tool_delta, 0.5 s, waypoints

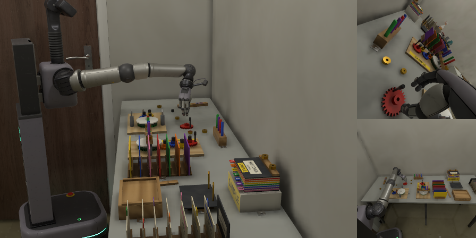R 32 580 1936, 0 100 -1, -24 -1 -97, 37, tips 13 14 105, 20 64 106, 5 64 105, -8 34 55. Base. Camera 655, 0 30 95, 100 1 0

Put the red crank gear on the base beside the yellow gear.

R500501532500500500485t500508500i500491500m500493500r500500500 B500500500
